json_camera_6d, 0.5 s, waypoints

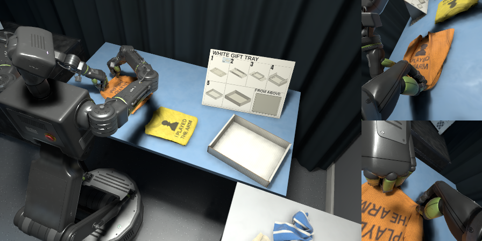R -380 -266 1564, -2 63 77, -86 -41 31, 0, tips 15 35 124, 21 49 125, 2 47 125, -13 47 122, -28 49 109. L -439 -177 1490, -2 62 78, -96 20 -18, 0, tips 14 -40 125, 21 -50 126, 4 -50 125, -13 -47 122, -27 -49 110. Base. Camera 1892, 1 -63 -78
{"right": {"position": [-0.380, -0.266, 1.564], "rotation": [-0.516, 0.658, -0.549, -0.857, -0.409, 0.315], "gripper": 0.000, "thumb": [0.015, 0.035, 0.124], "index": [0.021, 0.049, 0.125], "middle": [0.002, 0.047, 0.125], "ring": [-0.013, 0.047, 0.122], "little": [-0.028, 0.049, 0.109]}, "left": {"position": [-0.439, -0.177, 1.490], "rotation": [0.262, 0.759, -0.596, -0.965, 0.195, -0.177], "gripper": 0.000, "thumb": [0.014, -0.040, 0.125], "index": [0.021, -0.050, 0.126], "middle": [0.004, -0.050, 0.125], "ring": [-0.013, -0.047, 0.122], "little": [-0.027, -0.049, 0.110]}, "base": [0.000, 0.000, 0.000]}

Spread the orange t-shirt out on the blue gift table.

{"right": {"position": [-0.380, -0.266, 1.564], "rotation": [-0.516, 0.659, -0.548, -0.857, -0.410, 0.314], "gripper": 0.000, "thumb": [0.020, 0.071, 0.106], "index": [0.018, 0.028, 0.115], "middle": [0.005, 0.038, 0.120], "ring": [-0.013, 0.046, 0.122], "little": [-0.027, 0.049, 0.109]}, "left": {"position": [-0.436, -0.177, 1.490], "rotation": [0.262, 0.760, -0.595, -0.965, 0.194, -0.178], "gripper": 0.000, "thumb": [0.020, -0.077, 0.105], "index": [0.019, -0.028, 0.115], "middle": [0.005, -0.041, 0.120], "ring": [-0.013, -0.048, 0.122], "little": [-0.027, -0.050, 0.109]}, "base": [0.000, 0.000, 0.000]}
